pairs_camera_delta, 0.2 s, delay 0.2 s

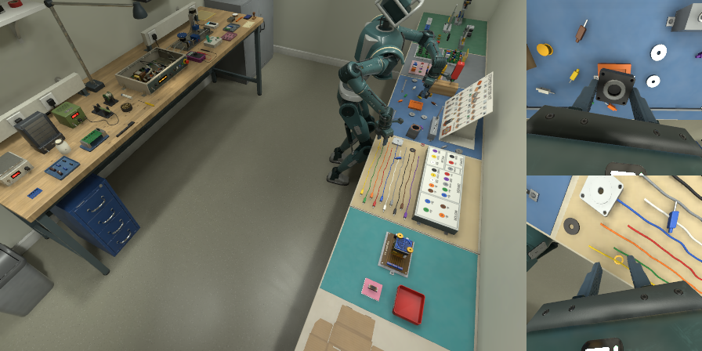R 690 -204 1657, 21 56 80, 31 73 -60, 46. L 1049 -535 1848, 3 64 77, -64 61 -48, 57. Base. Camera 2003, -3 -64 -77

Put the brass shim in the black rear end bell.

R: position x=+0 y=+0 z=+0 | L: position x=-14 y=+7 z=+23 rotation rx=-0.2 ry=-8.4 rz=-9.4 grip=-10 | base forward=+0 left=+0 turn_left=+0.0
